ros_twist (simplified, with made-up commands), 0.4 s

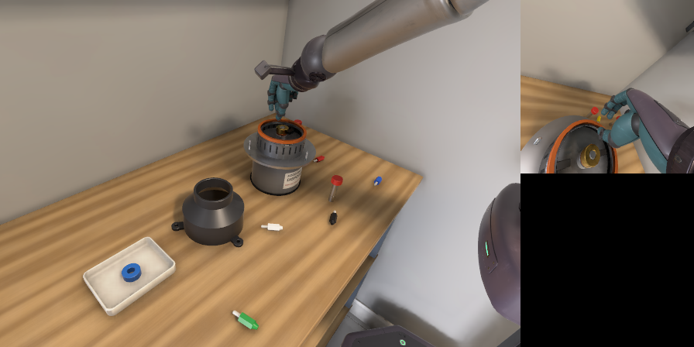R 647 -71 186, 18 -17 -97, 74 -62 25, 24, tips 15 28 124, 23 66 126, 6 66 125, -10 40 66, -22 39 60. Base. Camera 311 544 483, 42 -70 -58, -82 -56 8

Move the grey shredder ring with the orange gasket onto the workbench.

twist: {linear: {x: 0.003, y: -0.002, z: -0.060}, angular: {x: 0.00, y: 0.00, z: 0.00}}
gripper: {position: 0.024}
thumb: {thumb_x: 0.000, thumb_y: 0.000, thumb_z: 0.000}
index: {index_x: 0.000, index_y: 0.000, index_z: 0.000}
middle: {middle_x: 0.000, middle_y: 0.000, middle_z: 0.000}
ring: {ring_x: 0.000, ring_y: 0.000, ring_z: 0.000}
little: {little_x: 0.000, little_y: 0.000, little_z: 0.000}
cmd_vel: {linear: {x: 0.000, y: 0.000}, angular: {z: 0.000}}
